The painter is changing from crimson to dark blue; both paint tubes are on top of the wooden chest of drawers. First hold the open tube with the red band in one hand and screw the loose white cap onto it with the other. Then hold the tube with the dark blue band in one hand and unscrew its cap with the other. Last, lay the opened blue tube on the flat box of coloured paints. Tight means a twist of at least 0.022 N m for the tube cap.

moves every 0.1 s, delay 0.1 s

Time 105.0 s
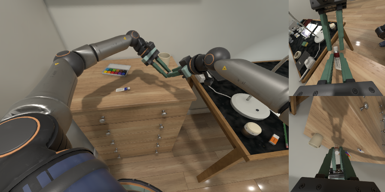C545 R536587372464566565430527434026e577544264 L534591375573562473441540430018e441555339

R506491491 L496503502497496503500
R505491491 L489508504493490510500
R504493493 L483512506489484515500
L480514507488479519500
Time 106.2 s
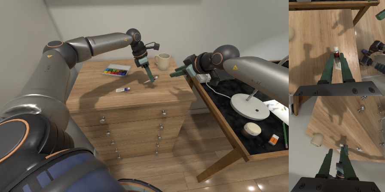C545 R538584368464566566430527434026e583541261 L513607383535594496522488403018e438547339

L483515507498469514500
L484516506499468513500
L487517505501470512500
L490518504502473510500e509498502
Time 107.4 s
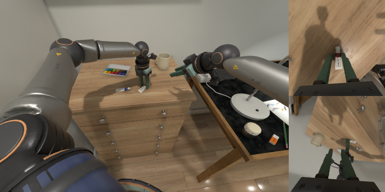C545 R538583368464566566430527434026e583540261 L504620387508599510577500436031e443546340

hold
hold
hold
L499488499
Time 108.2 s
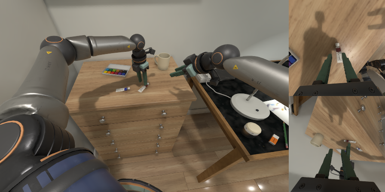C545 R538583368464566566430527434026e583540261 L500611385512599509567498426032e438544339

L456495492503534491500
L458500491504532491500
L463501492504528492500
L471501494504521494500
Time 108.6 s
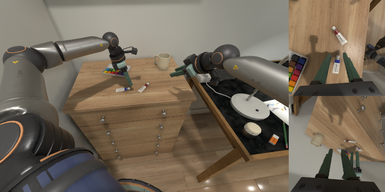C545 R538583368464566566430527434026e583540261 L480609382530595504521498402038e414548327

L478501496503515496500
L487501498501508498500
hold
hold
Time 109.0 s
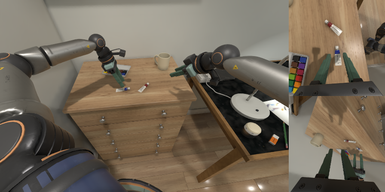C545 R538583368464566566430527434026e583540261 L474609381534594502507500400038e410549323

hold
L501509499500500500497
L501518499500500500496
R500500500 L502520500
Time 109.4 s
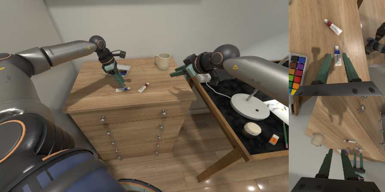C545 R538583368464566566430527434026e583540261 L474612380534594502507500400034e410550323

L502519500500500500497
L503516500
L502512500500500500497
L501506500
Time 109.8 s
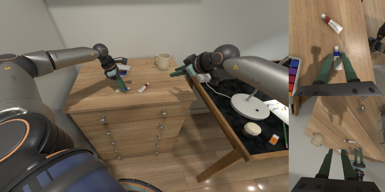C545 R538583367464566566430527434026e583540261 L475619381534594502507500400028e411551324

L500502499500500500497
hold
L500501499500500500497
hold
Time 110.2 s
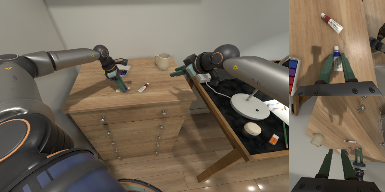C545 R538583367464566566430527434026e583540261 L475620381534594503507500400023e411551324

L500501500500500500497
hold
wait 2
L500490500499501500500
L502478500499504498500
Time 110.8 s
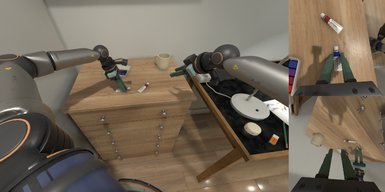C545 R538583367464566566430527434026e583540261 L475620380534594502507500400022e411551324

L512471499498511493500
L523470497497517489500
L535475497497520486500e520494514
L542482497498521485500e525496518
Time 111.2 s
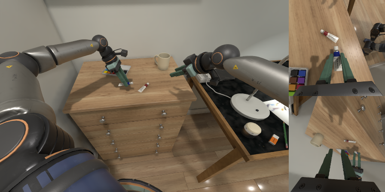C545 R538583367464566566430527434026e583540261 L482608380545589492488497401022e413550326

L545486497499522483500e530500520
L546488497499521482500
L546489498500520481500
L547489497501519480500
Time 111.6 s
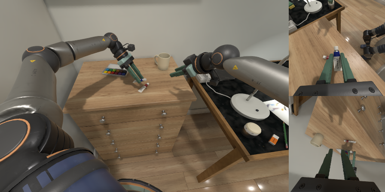C545 R538584367464566566430527434026e583540261 L505601378562573471454504412022e430550336

L546489497501518479500
L544489498502517479500
L541489498503515480500
R499501500500501500500 L537490498502512482500
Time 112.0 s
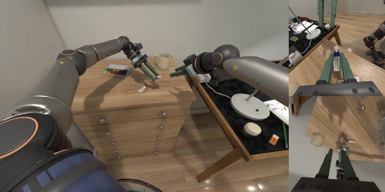C545 R538584367464566566430527434026e583540261 L522597377571555457438521425022e444555340

R497506504498502497500 L529492499502508487500
R495510508497503494500 L522494500501505491500
R497508506497503496500 L510497501
R499503502499501499500 L503500500500500499500
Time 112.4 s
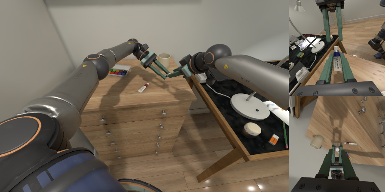C546 R536587370470570564429528436026e577540263 L534594376575543449434534433022e463559341

hold
R500500500
L500500501
hold
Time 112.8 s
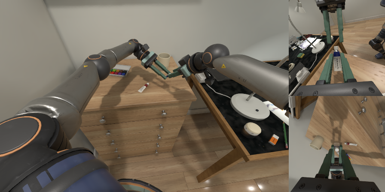C545 R537587370470570564429528436026e577540264 L534594377575543450435534432022e463559341

R499502502499500500497
R497506506499501499496
R496508508499501499500
R497508507499500499500
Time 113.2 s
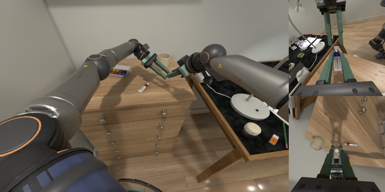C545 R536588371471571564429528436022e575541265 L534594377575543450435534432022e463559341

R498506504499500499497 L500500500
hold
R500500501500500500497
hold
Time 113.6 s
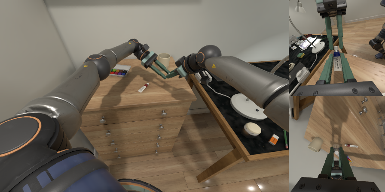C545 R535590373472572563429528436016e571544266 L534594377575543450435534432022e463559341

R500500500500500500497
hold
R500500500500500500497
hold
R500500500502494495500
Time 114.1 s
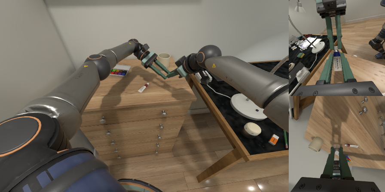C545 R535590373472572563429528436013e570544266 L534594377575543450435534432022e463559341

R500499500506484486500
R500500500511474477500
R500500500514466471500
R500500499515462467500
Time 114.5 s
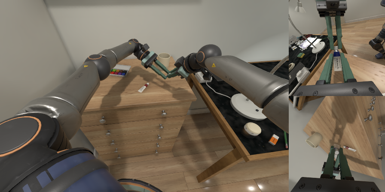C545 R535590373472572563459550424013e571544266 L534594377575543450435534432022e463559341

R500500500516460466500
R500500500516459466500
R500500500516460466500
R500499500517460466500
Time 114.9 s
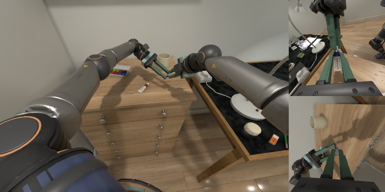C545 R535590373471573562527569432013e571545266 L534594377575543450435534432022e463559341

R500499500517460465500
R500499500516460466500
R500499500516460466500
R500500500516460466500
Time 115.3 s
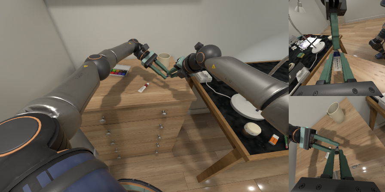C545 R535590373472573563590543491013e571546266 L534594377575543450435534432022e463559341

R500500500516460466500
R500500500516460466500
R500499500516460466500
R500499500516460466500
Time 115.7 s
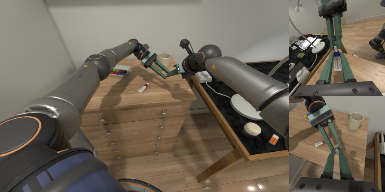C545 R535590373472573563590496544013e571547266 L534594377575543450435534432022e463559341

R500499500516460466500
R500500500516460467500
R500500500516460467500
R500500499516461466500
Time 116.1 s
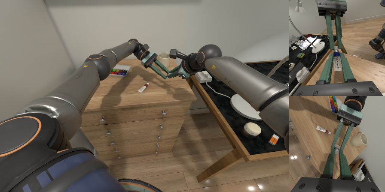C545 R535590373472573563535447577013e571548266 L534594377575543450435534432022e463559341

R500500499516460465500
R500500500516460466500
R500500500516460466500
R500500500516460466500
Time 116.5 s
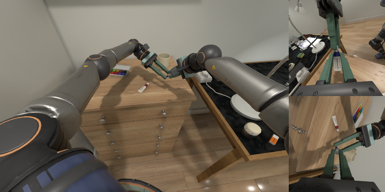C545 R535590373472572563451433555013e571548266 L534594377575543450435534432022e463559341

R500499500516460466500
R500499500515463468500
R500500500512469473500
R500500500508479482508
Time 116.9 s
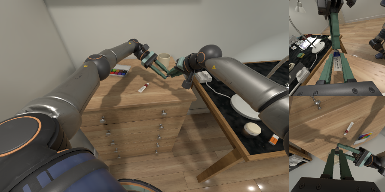C545 R535590373472572563409459506013e571548266 L534594377575543450435534432022e463559341

R500500500504490492500
hold
hold
hold
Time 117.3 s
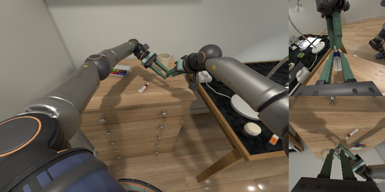C545 R535590373471573563404475486021e571549266 L534594377575543450435534432022e463559341

hold
R500500500496511509500 L500500500500500500496
R500500500491523520500 L500500500500500500509
R500500500487533528500
R500500500484538533500
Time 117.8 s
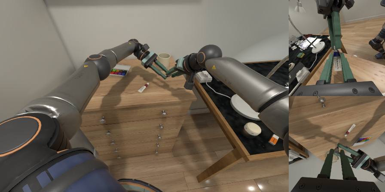C545 R535590373472572563415451518021e571548266 L534594377575543450435534432022e463559341

R500500500484540534500
R500500500483541535500
R500500500483540535500
R499500500484540535500
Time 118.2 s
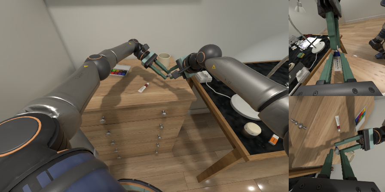C545 R535590373472573563466431564021e571548266 L534594377575543450435534432022e463559341

R499500500484541535500
R500500500483541535500
R501500500483540535500
R500500500484540535500
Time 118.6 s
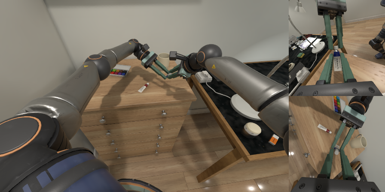C545 R535590373471573562553458574021e571548267 L534594377575543450435534432022e463559341

R500500500484541535500
R500500500483541536500
R500500500483540535500
R500500500483540535500
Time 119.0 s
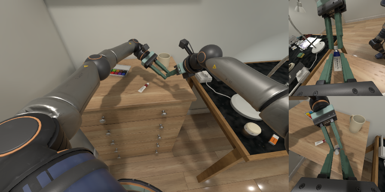C545 R535590373471572563593506537021e571548266 L534594377575543450435534432022e463559341

R499500500483541535500
R500500500483541535500
R500500500483541535500
R501500500483540534500
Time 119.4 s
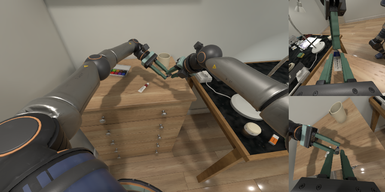C545 R535590373470572563578556472021e571547266 L534594377575543450435534432022e463559341

R500500500483540534500
R499500500482541535500
R500500500483541535500e500494499
R500500500483540534500
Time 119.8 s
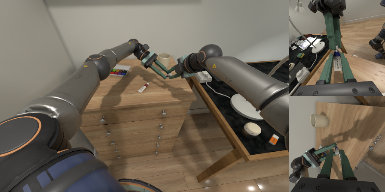C545 R535590373471572562502566425021e571546266 L534594377575543450435534432022e463559341

R500500500485535530500
R499500500488528524497
R500500500494516514496
hold
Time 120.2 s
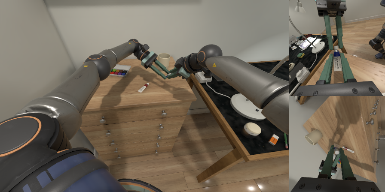C545 R535590373470572562452545425017e570545266 L534594377575543450435534432022e463560341

R501501500499500500497
R500500500
R499500500500500500497
hold
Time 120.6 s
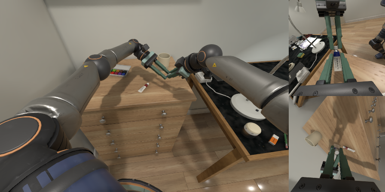C545 R535590373470573562450543425013e570545267 L534594377575543450435534432022e463560341

R500500500
R500500500501498499496
R500500500505489491509
R500500500509478481500
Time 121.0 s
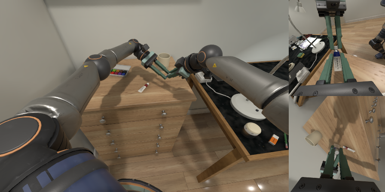C545 R535590373470572562453546424013e571545266 L534594377575543450435534432022e463559341

R500500500513468473500
R500500500516463468500
R500500500518460466500
R500499500518459465500
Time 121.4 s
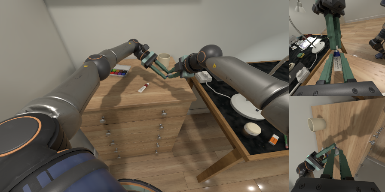C545 R535590373470572562526569432013e571546266 L534594377575543450435534432022e463559341

R500499500517459465500
R500500500517459465500
R500500500517460466500
R500500500518459466500
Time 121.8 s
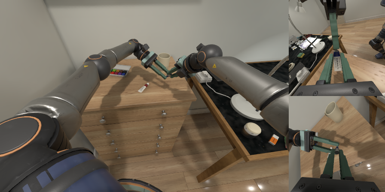C545 R535590373471573562586548484013e571547266 L534594377575543450435534432022e463559341

R500499500517459466500
R500499500517459465500
R500499500518459465500
R500500500518459465500
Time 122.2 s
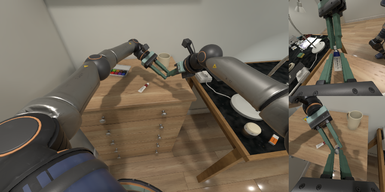C545 R535590373471573562591503540013e571547266 L534594377575543450435534432022e463559341

R500500500517460466500
R500500500517459465500
R500500499517459465500
R500500499517459465500
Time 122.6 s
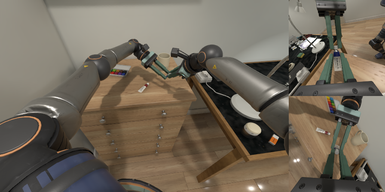C545 R535590373471572563531445578013e571548266 L534594377575543450435534432022e463560341

R500499500517459465500
R500499500517459465500
R500500500517459465500
R500500500517459466500
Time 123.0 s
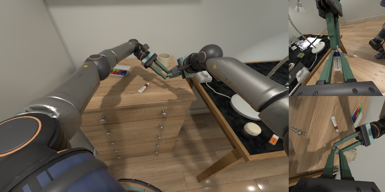C545 R535590373470572562462431562013e571548266 L534594377575543450435534432022e463560341

R500500500518459465500
R500500500517461466500
R500500500515465470500
R500499500511472476500
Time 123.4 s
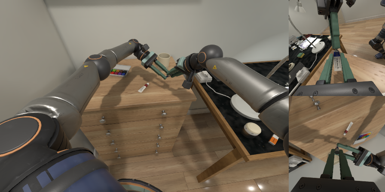C545 R535590373470572562408462500013e572549266 L534594377575543450435534432022e463560341

R501499499506485487500
R501498498502495495500
R502496496501499499500
R503494495
